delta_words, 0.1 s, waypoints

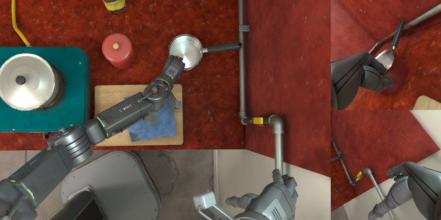R 165 503 -118, 0 100 0, 88 0 47, 81, tips 13 -10 103, 18 89 104, 3 90 105, -11 90 102, -24 88 86. L 66 1022 198, 18 94 30, -49 35 -80, 0, tips 13 -33 104, 18 -44 106, 3 -44 104, -10 -46 101, -23 -54 92. Camera 1700, 1 100 4, 100 -1 0

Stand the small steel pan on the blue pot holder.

R right 0 tipaway 0 L left 2 up 17 near 1 tipaway 0t503472486i498519491m501504498r501502499l500501500
